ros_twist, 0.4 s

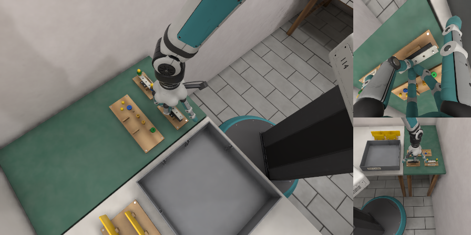R 560 -60 848, -2 2 -100, 76 65 0, 5, tips 0 -9 145, 95 -31 143, 7 9 146, -7 8 145, -94 -31 143. Camera 560 228 1458, -3 -37 -93, -100 -1 4

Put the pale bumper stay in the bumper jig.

twist: {linear: {x: 0.001, y: -0.001, z: -0.048}, angular: {x: 0.00, y: 0.00, z: 0.00}}
gripper: {position: 0.000}
thumb: {thumb_x: 0.000, thumb_y: 0.000, thumb_z: 0.000}
index: {index_x: 0.000, index_y: 0.000, index_z: 0.000}
middle: {middle_x: 0.000, middle_y: 0.000, middle_z: 0.000}
ring: {ring_x: 0.000, ring_y: 0.000, ring_z: 0.000}
little: {little_x: 0.000, little_y: 0.000, little_z: 0.000}
